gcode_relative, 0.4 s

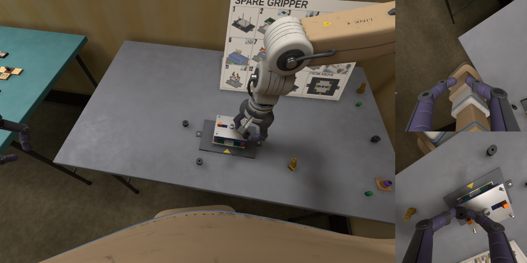R 358 -183 110, 0 0 -100, 71 70 0, 15, tips 0 -16 146, 0 16 145. L 302 401 217, -1 0 -100, 72 -69 0, 16, tips 0 17 146, 0 -16 146. Base. Head -5 60. Camera 86 -5 625, 50 -4 -87, -8 -100 0

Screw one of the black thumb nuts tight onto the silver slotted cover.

T1 G91 G1 X-0.1 Y-0.5 Z0.2 A-0.3 B0.1 C-35.5 S20.4
T1 M100 (thumb) 0.0 -20.0 7.0
T1 M100 (index) 0.0 24.5 9.3
T2 G91 G1 X0.0 Y0.0 Z0.0 A0.0 B0.0 C0.0 S16.1
